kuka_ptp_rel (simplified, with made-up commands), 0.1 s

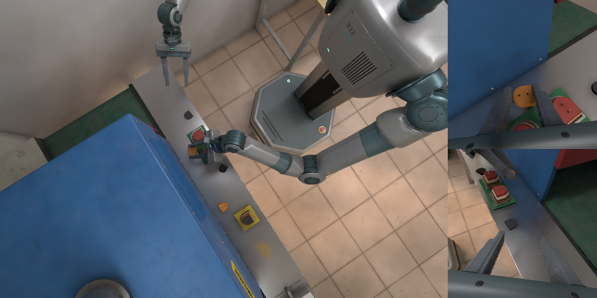R joints 35 69 -49 105 94 -45 -36, 594 -344 135, 39 56 -73, 82 -57 0, 68. L joints 35 7 -49 94 11 -71 27, 700 -69 76, 63 -30 -72, -45 -89 -1, 40. Torso joints 726. Base. Camera 640 80 1143, -6 -8 -100, -84 54 1

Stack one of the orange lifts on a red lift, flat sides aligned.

L: PTP_REL {A1 1.36, A2 2.46, A3 -0.60, A4 0.33, A5 6.95, A6 1.89, A7 -6.01}
L: GRIP(30.1)
